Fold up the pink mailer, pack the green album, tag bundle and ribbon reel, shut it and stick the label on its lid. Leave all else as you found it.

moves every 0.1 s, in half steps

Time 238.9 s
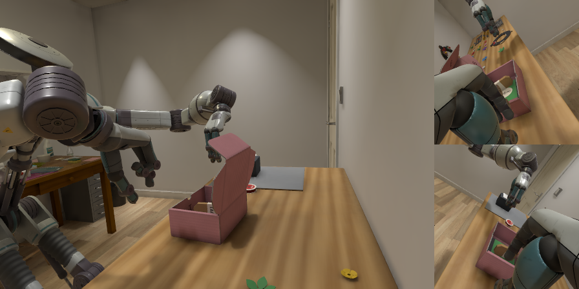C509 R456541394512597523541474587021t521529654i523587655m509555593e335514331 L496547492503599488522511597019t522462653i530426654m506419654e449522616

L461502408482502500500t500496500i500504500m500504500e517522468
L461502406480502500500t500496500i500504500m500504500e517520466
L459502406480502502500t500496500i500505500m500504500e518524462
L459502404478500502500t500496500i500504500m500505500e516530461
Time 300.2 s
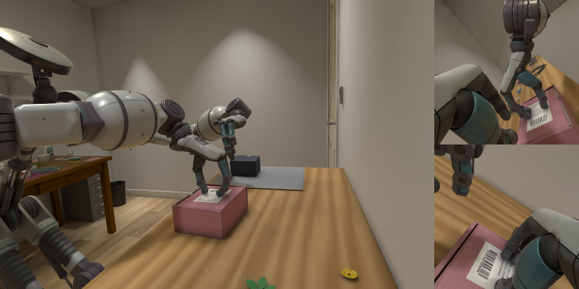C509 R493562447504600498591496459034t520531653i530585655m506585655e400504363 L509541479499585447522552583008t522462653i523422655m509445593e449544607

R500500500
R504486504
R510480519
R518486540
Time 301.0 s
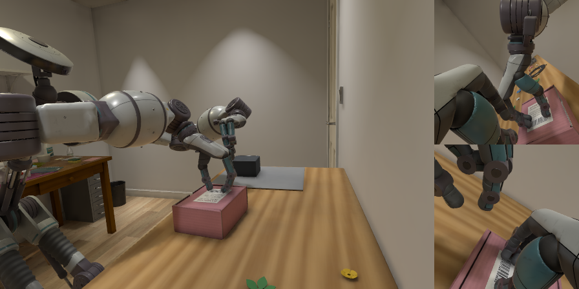C509 R496562455504600497591496459034t521531654i530585655m506585655e406504369 L509541479499585447522552583008t522462653i523422655m509445593e449544607

hold
Rt500499500 L502500500
hold
Rt500498500
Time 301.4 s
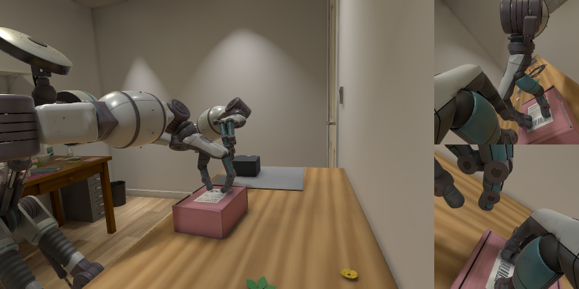C509 R496562455504600498591496459033t521532653i530585655m506585655e406504369 L509541479499585447522552583008t522462653i523422655m509445593e449544607

hold
R502500498
R502486498
R498460498
R493426493e494460497
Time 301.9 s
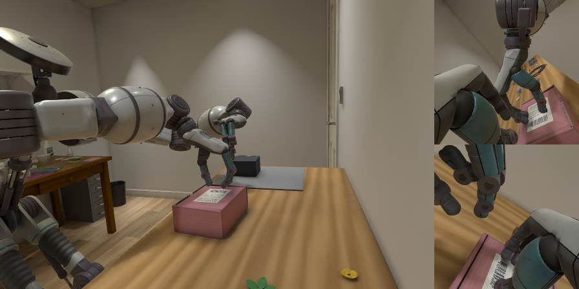C509 R496558454504600498591495459034t521530653i530585655m506585655e405502369 L509541479499585447522552583008t522462653i523422655m509445593e449544607

R478420480t500501500e478458480
R456436460e456468458
R438462440e439482444
R432472433e430486439
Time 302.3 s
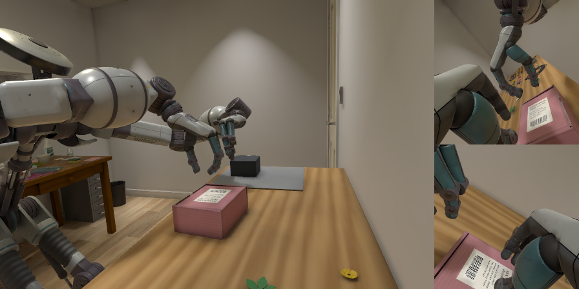C509 R486544445505600498591495459034t521531653i530585655m506585655e397496361 L509541479499585447522552583008t522462653i523422655m509445593e449544607

R430474433e425490441
R428478435e421494442
R430476435e419494446
R430474433e415494448
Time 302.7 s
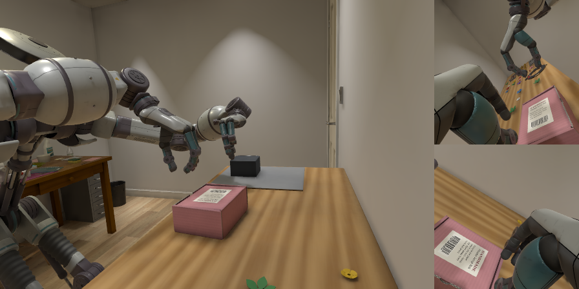C509 R471539431505600498591495459033t521531653i530585655m506585655e380494349 L509541479499585447522552583008t522462653i523422655m509445593e449544607

R430478433e410496451
R430478433e408498455
R447482449e429498469
R474492475
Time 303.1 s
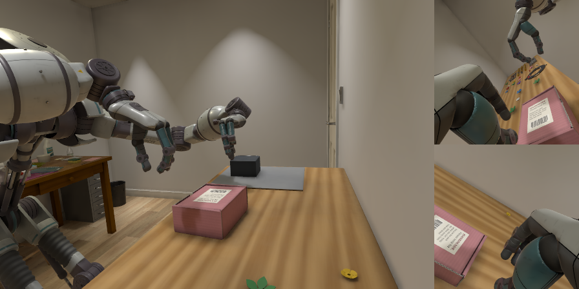C509 R458535418505600498591495459033t521531653i530585655m506585655e361493339 L509541478499585447522552583008t522462653i523422655m509445593e449544607

hold
R504500502
hold
hold
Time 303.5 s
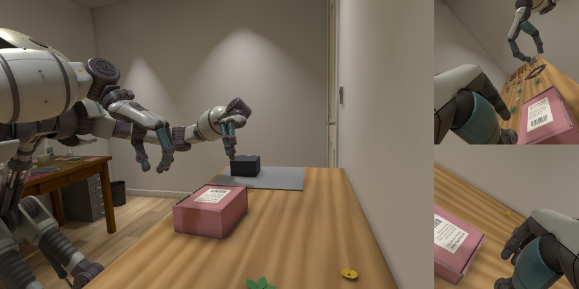C509 R459535418504600498591495459033t521531653i530585655m506585655e361493339 L509541479499585447522552583008t522462653i523422655m509445593e449544607

hold
R498498500
hold
hold
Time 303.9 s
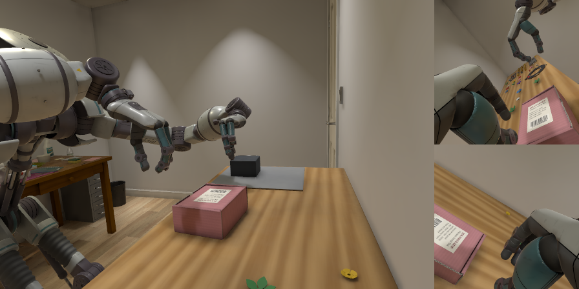C509 R458534418504600498591495459033t521531653i530585655m506585655e360493339 L509541479499585447522552583008t522462653i523422655m509445593e449544607

hold
hold
hold
hold
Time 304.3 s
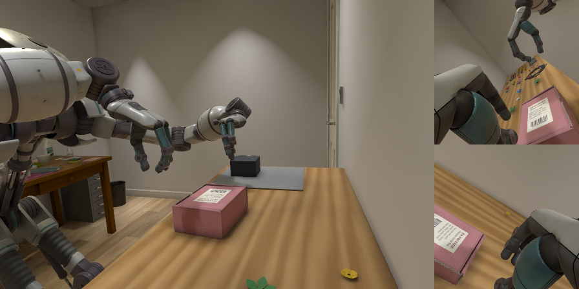C509 R458534418504600498591495459033t521531653i530585655m506585655e361493339 L509541479499585447522552583008t522462653i523422655m509445593e449544607

hold
hold
hold
hold
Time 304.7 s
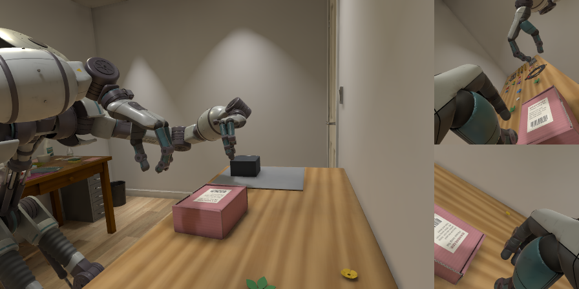C509 R458534418504600498591495459033t521531653i530585655m506585655e361493339 L509541479499585447522552583008t522462653i523422655m509445593e449544607

done
